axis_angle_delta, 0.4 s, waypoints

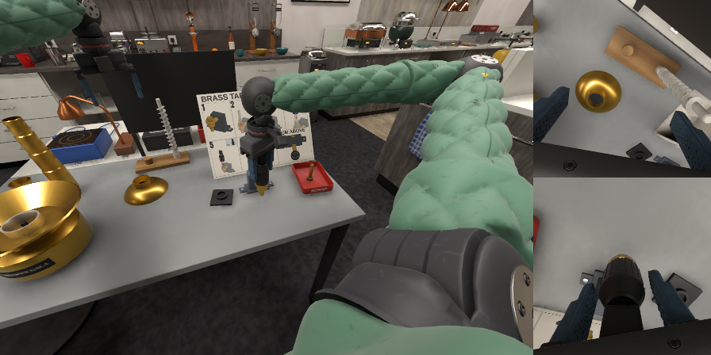R 494 -347 123, 0 0 -100, -14 99 0, 56. L 901 -112 281, 0 0 -100, 0 -100 0, 110. Camera 127 -60 474, 60 -50 -63, -64 -77 0

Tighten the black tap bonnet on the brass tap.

right position: 0.0 0.0 0.0; rotation: 0.15 0.16 -0.98 0.7; gripper: 3.2
left position: 0.0 0.0 0.0
